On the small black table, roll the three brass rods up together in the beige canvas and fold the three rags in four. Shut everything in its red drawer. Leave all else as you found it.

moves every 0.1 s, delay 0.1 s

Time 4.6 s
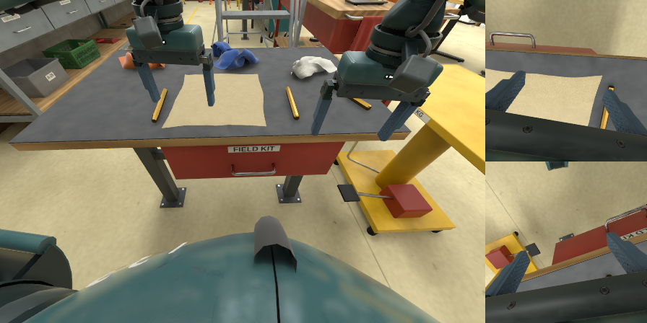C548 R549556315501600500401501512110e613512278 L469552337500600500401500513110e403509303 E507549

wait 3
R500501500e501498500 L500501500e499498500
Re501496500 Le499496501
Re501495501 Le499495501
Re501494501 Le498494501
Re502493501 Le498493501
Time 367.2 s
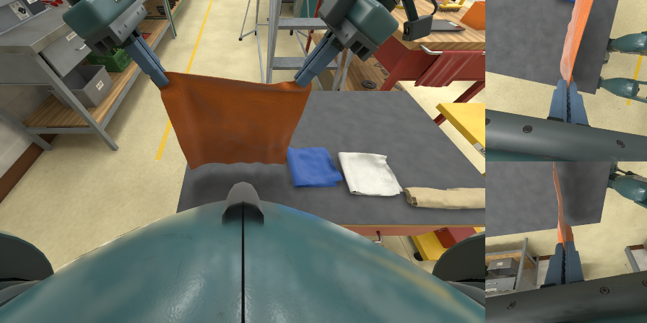C554 R526546328453588500509505401002e608492278 L465547328537593500500500400002e390494276 E500554

hold
hold
hold
hold
hold
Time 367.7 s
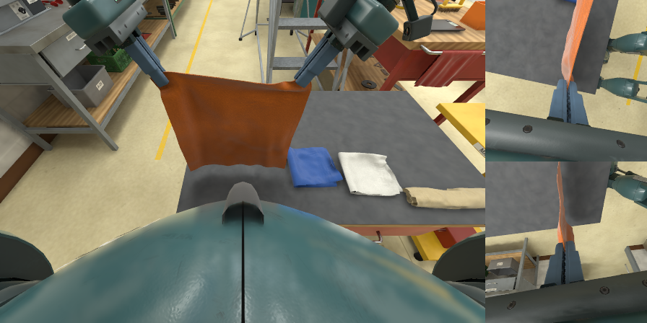C554 R526546328453588500509505401002e608492278 L465547328537593500500500400002e390494276 E500554

hold
hold
hold
hold
hold
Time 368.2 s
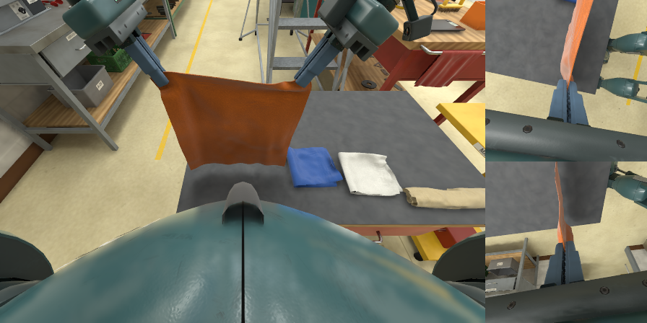C554 R526546328453588500509505401002e608492278 L465547328537593500500500400002e390494276 E500554

hold
hold
hold
hold
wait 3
R500502492 L500501492
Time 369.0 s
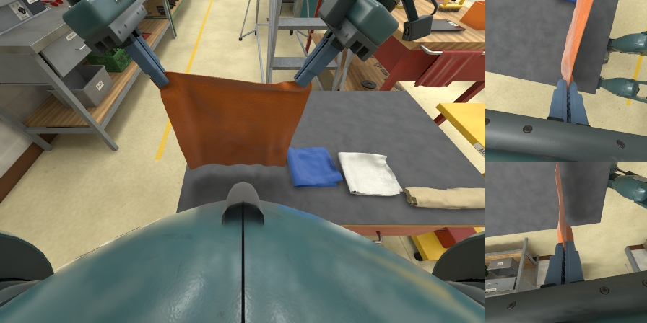C554 R526546328453588500509505401002e608492278 L465547328537593500500500400002e390494276 E500554

R500503484499501501500 L500501484
R499502480 L500500480
R499502480499501501500 L500500480
R499503481499501500500 L499501481e490507492
R499503481499501500500 L499501482
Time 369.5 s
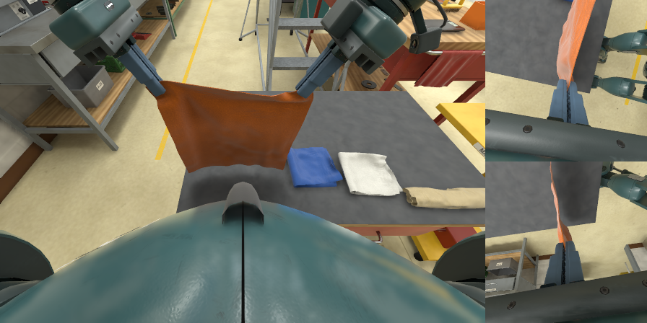C554 R526548319452588500507503400002e612492273 L465547319537593500501500400002e385495271 E500554

R500503482e510508494 L499502483
R501503484500500501500 L500502484
R500503485 L501503484
R500503485500500501500 L500503485
R500503484 L500503485
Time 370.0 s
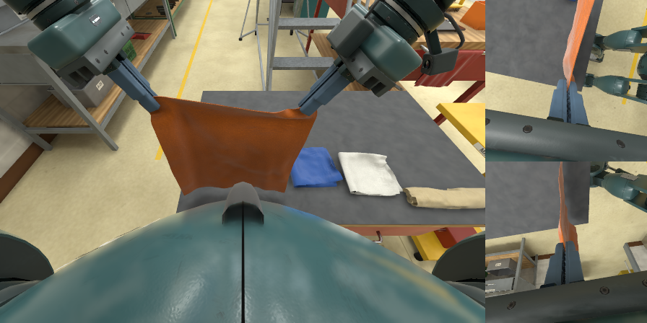C554 R526549310451587500506503400002e616495269 L465548310537593500501500400002e382498267 E500554

R500503485 L500503486
R500503489500500501500 L500503489
R500503493 L500503492
R500503494499500501500 L501502494
R500503496 L500503496
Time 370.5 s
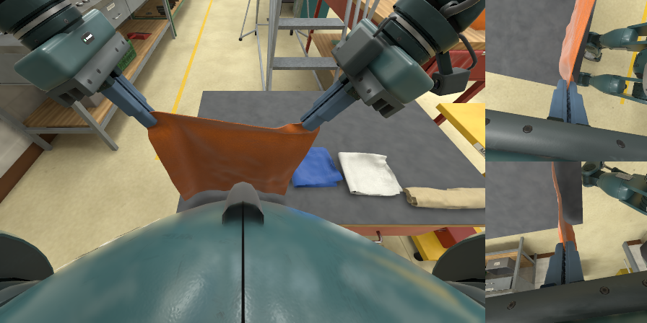C554 R526551304450586500506503400002e618497267 L465550304537593500500500400002e380499264 E500554

R500504502499500501500 L500504501499501500500e499506505
R500505508498500501500 L500506508497501500500e500506510
R500507512497500501500 L500507512496500500500e503504512
R500507512497500501500 L500507512497500500500e504502510
R500506511497500501500 L500506511498500500500e503501508
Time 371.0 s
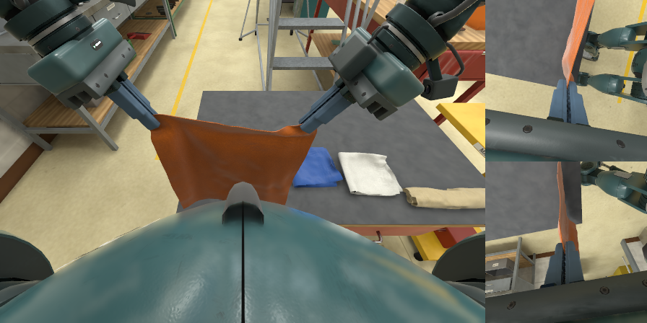C554 R526553306448586497505500400002e618498269 L465552306537593497500496400002e380501268 E500554

R500506512497500501500 L499506512497500500500e505500509
R500506515497500500500 L499506515497500500500
R500507518497500500500 L500508518497500500500
R500507519497500500500 L500508519497500500500
R500508519497500500500 L500508519497500500500
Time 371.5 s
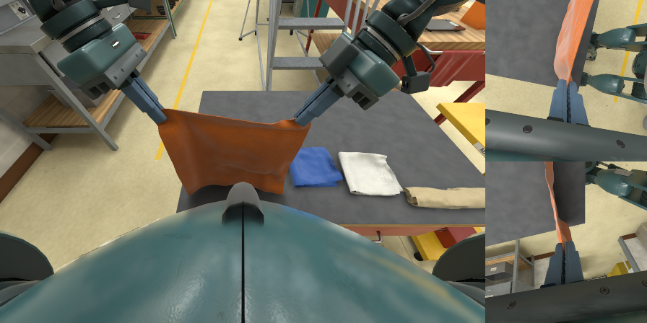C554 R526557314447585492505494400002e615499275 L465556314537592492500491400002e384501274 E500554

R500508518498500500500 L500507518497500500500
R500508519498500500500 L499508519497500500500
R500511519498500500500 L500511519
R500514519498500500500 L500514519499500500500
R500515519498500500500 L500516519499500500500e510502514
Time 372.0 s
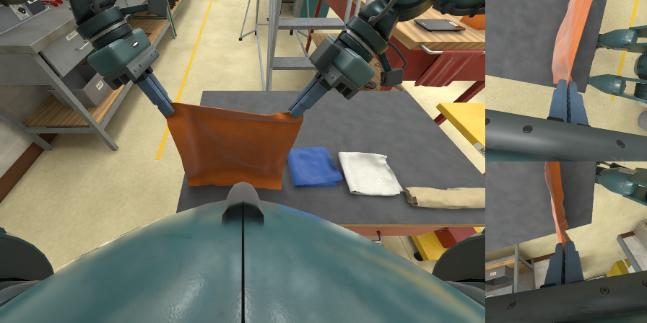C554 R526562325447584488506489401002e610503284 L465561325538592486500485401002e389504283 E500554

R501516519 L499516519498500500500
R501516519499500500500 L499515519
R500516519499500500500 L500516519499500500500
R500518519 L500518519
R500520519501500500500 L500520519501500501500
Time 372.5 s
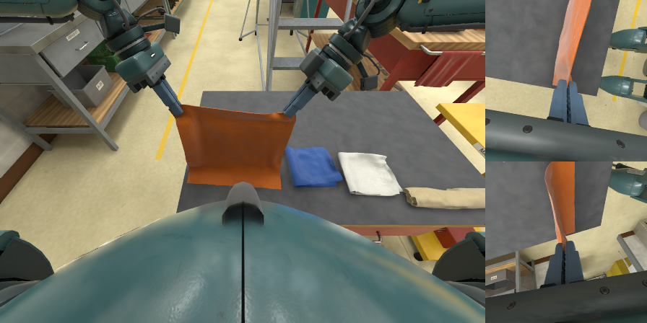C554 R526571334447584485506486401002e606507291 L465569334538591484500483401002e393506289 E500554

R500521519502500500500 L499521519502500501500
R500521519502500500500 L500521519502500500500
R500520519 L500521519
R500520519502501500500 L500521519502500500500
R500519518504500500500 L499519518504500500500
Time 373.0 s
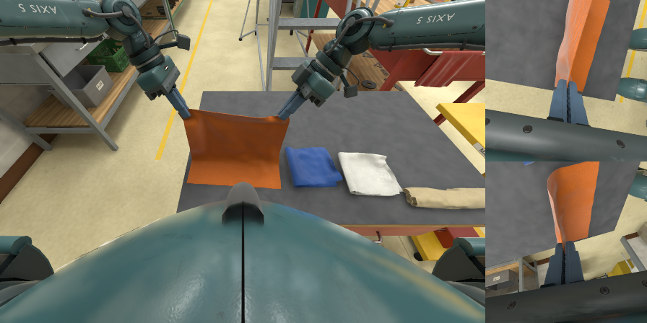C554 R526583346447584487506488401002e601514299 L465582346537592486500485401002e399514297 E500554

R500518516506500500500 L499516516506500500500
R500516515506500500500 L500515515507500500500e504504504
R501516515506500500500 L500516515506500500500e505503504
R501516516506500500500 L500517515506500500500e505506505
R500515514506500500500e494505505 L500515514506500500500
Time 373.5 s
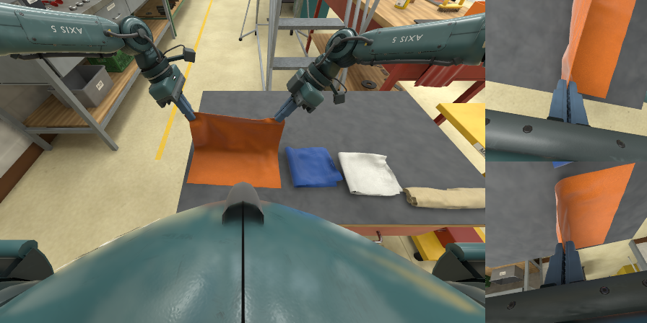C554 R526591354447585495506498400002e599519301 L465590354538593495500494400002e401516300 E500554

R500510508504500499500e496502503 L499509508
R500502503e499501501
Re500499500 L500500500501500500500
hold
hold
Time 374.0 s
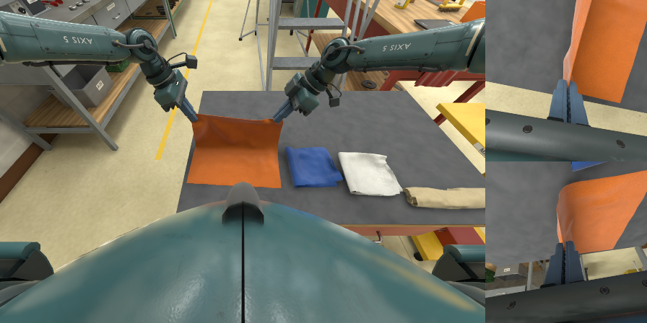C554 R526595358448585500506503400002e597520303 L465594358538593500500500400002e402518301 E500554

hold
R500501491503501500500 L500501492503500500500
R500501481506501500500 L499502484506500500500
R500501477507501500500 L499502481508500500500e482498486
R500501478507501500500e517496486 L500503481508500500500e481503486
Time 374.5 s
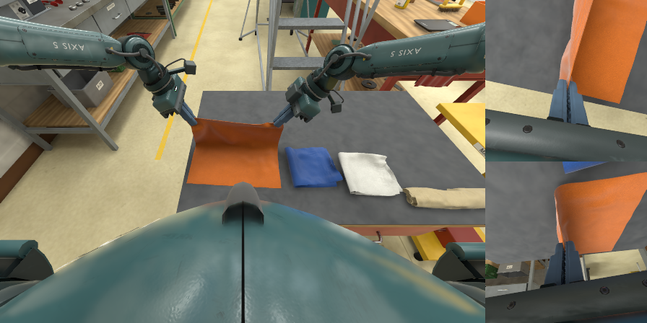C554 R526596351447585507504510401002e601517299 L464595352537592507500508400002e397517297 E500554

R500502478506501500500e518500486 L500504481507501500500e482505486
R500502478506501500500e515499487 L500504481507501500500e483506487
R500506479508501500500e513499489 L500507481508500500500e483509486
R500510480509500500500e510499491 L500511482509500500500e484511487
R500512481509500500500e507500493 L500512483509500500500e485513488
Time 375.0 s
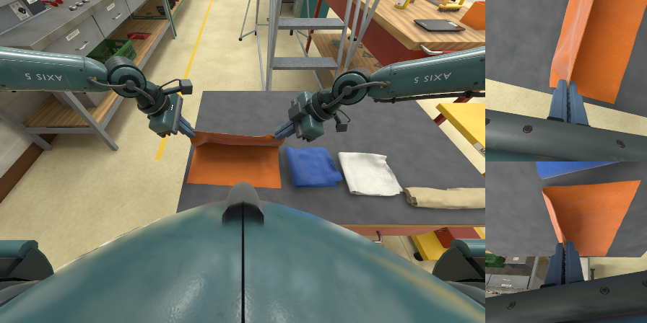C554 R526598341447583518503523403002e608517293 L464598343537591519500521402002e389519291 E500554

R500513481509500500500e507503494 L499513483509500500500e486515488
R499513480509500500500e510512493 L499513483509500500500e488513490
R499513480509500500500e516523491 L500512484509500500500
R500513483508500500500e517534489 L500513485508500500500
R500514487506500500500e516539488 L499515487506500500500
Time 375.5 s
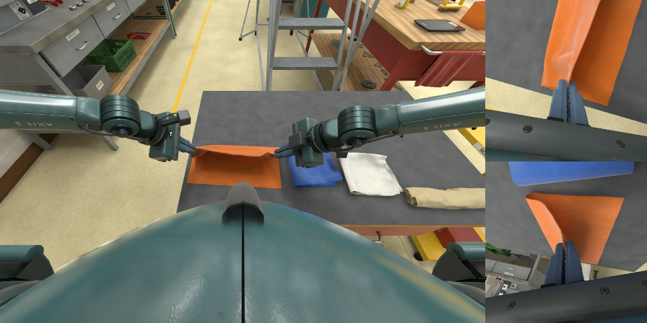C554 R525605330447579531503538408002e614522289 L464605334538586534500537407002e382526285 E500554

R500516488505500500500e514542487 L499517488505500501500e496509497
R500516488505500500500e512541485 L500516488505501501500e496515497
R501516487505500500500e509540483 L500515487505501500500e492523493
R500515487505500500500e507534483 L499515488504500500500e492525490
R500513490e503525488 L499514491503500500500
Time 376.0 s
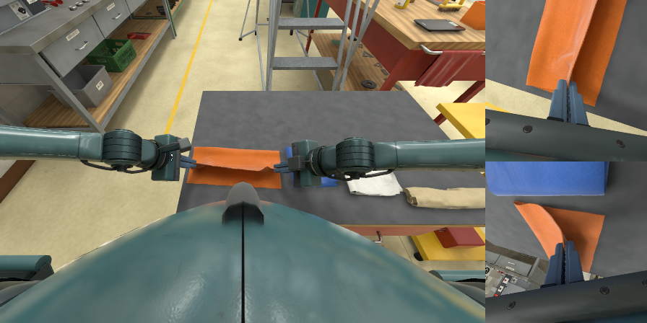C554 R525613323447576538503547412002e621543282 L464613327538583542500545411002e379534282 E500554

R500510493501500500500e501515493 L499510494
R500509495e501511495 L500509494
R500509494e499510496 L500509494
R501509495e500509495 L500509495
R500508495e500509495 L499508496
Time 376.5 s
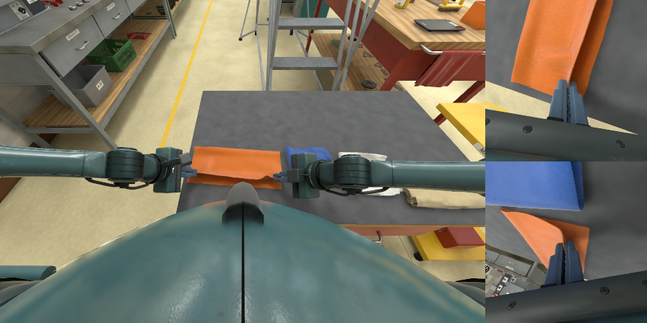C554 R525618319447575540503548412002e622552277 L464618323538582543500547412002e378541279 E500554

R500505497 L500505497
L500502499
hold
hold
R500500498497500499510 L500500498496500501510
R501500496493499498518 L500499497492499501518
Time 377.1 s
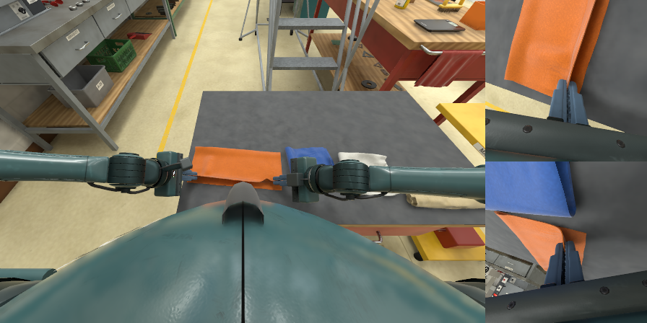C554 R525620318447575539503548412002e622554276 L464621322537582543500546411002e378542280 E500554

R501500496492498498500e499496504 L500499497491499501500
R500500495492499498509e499499503 L499500496491500501508
R500500493492500498500e498502502 L499500494491500501500
R501500492491500498503e498503501 L499500492491499501503
R501501490490500498500 L499501491491499501500
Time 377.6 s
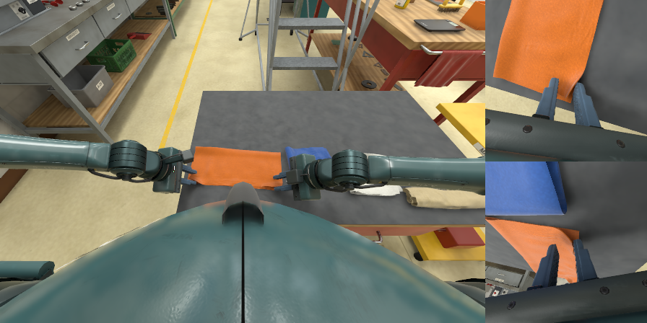C554 R526620316449582528505535407023e621553278 L463620320536588530500532405023e380538282 E500554

R501501490491500498500 L499501491491500501500
R501501491493500498500 L499501492492500501500
R501501491495501498500 L499501492494500502500
R501500491495501498500 L499500492496500502500
R501500492495500497500 L499500492496500501500
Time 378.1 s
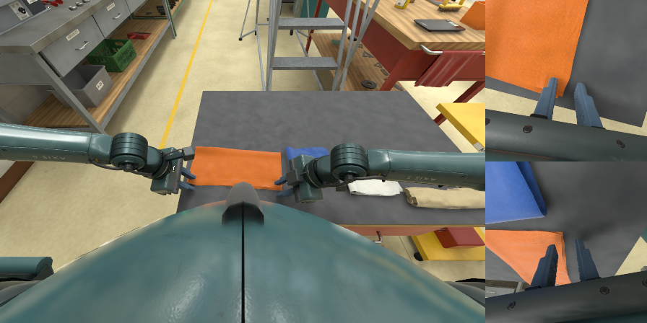C554 R526620310453587515506520402026e621553279 L463621315533593516500517401026e381535285 E500554

R501500492495500497500 L499501492495499501500e500504499
R501499492496500498500 L498499493495499501500e498503498
R500492494499496497500 L496491494496500500500e495499494
R500484497501492495500e499496504 L494483497497501499500e492493489
R500479499502490494500e497488509 L493480498498500498500
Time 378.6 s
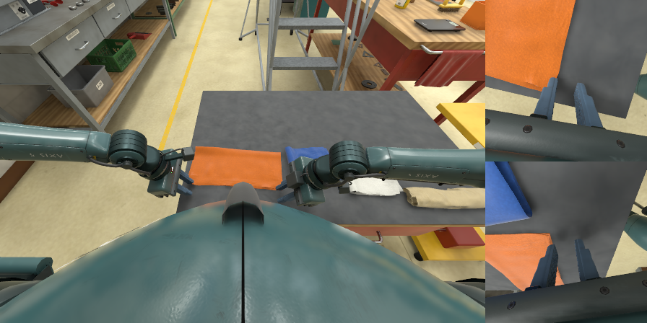C554 R527618306458590509510514402026e620551281 L461618311532594509500509400026e379535282 E500554

R500479499502489494500e495484512 L493479499498500497500
R497478504503488495500 L488478501498500496500
R494477508503486495500 L484477505498500495500
R494477510503486495500 L483477507498500494500
R493477510504486495500 L483477507498501494500
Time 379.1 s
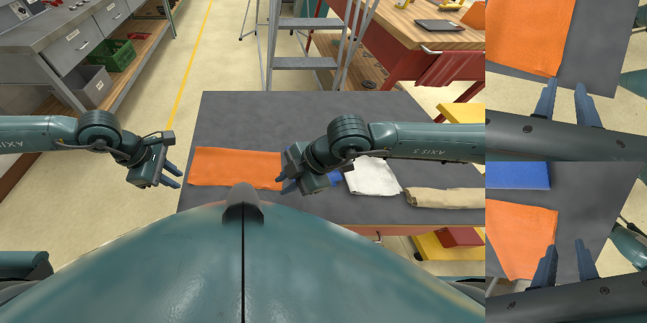C554 R525606308466594505534517407026e615544288 L455606312538592505500506400026e373532270 E500554

R493477510504486495500 L483478507498501494500
R494479509503486495500 L484479507499500494500
R497487506502492497500 L490487504499500496500
R499496502501497499500
L501500500500500500500
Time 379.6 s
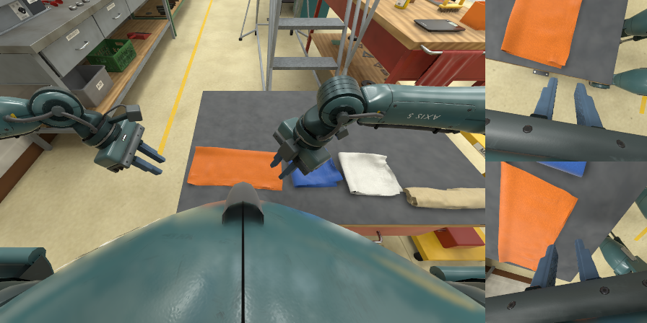C554 R523597312472596503553518417026e611539294 L448597315547588503500503400026e370532262 E500554

hold
hold
hold
R488500506500495498503 L490495501
R477501511501490496504 L480490502499500500500
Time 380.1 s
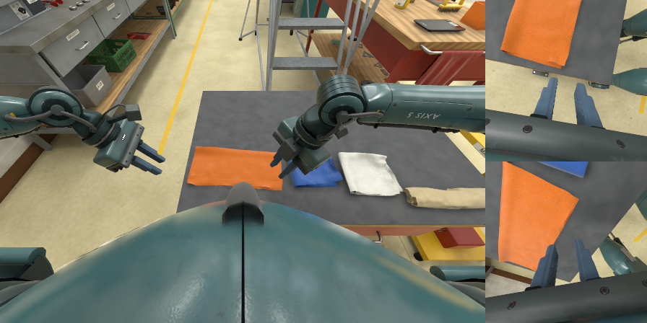C554 R522597313473596503555518418026e611539294 L448597315547588503500503400026e369532262 E500554

R471501512502488495500e467494526 L476489503
R472501512502487495500 L477489502499500500500
R473501513502487495500 L477488502499500500500
R473502513502487496504 L477488502499500500500
R473501512501488496500 L477489502499500500500
